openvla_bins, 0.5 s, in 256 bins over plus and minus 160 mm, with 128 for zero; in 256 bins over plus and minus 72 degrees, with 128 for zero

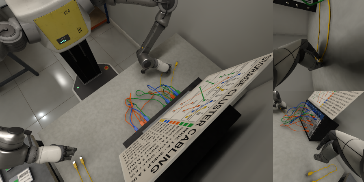R -319 286 695, 26 33 91, 97 -5 -25, 8, tips 16 34 134, 17 68 135, 7 47 80, -11 43 71. L 223 -180 1072, 40 -28 87, -83 -51 22, 2, tips 16 -37 135, 17 -63 137, 6 -47 80, -11 -44 71. Base. Camera 941, -1 -38 -93

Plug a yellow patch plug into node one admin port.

128 128 128 128 128 128 20 128 128 128 128 128 128 128 128 128 128 128 128 128 123 116 128 128 128 0 129 116 122 130 140 122 128 128 124 128 128 125 128 128 128
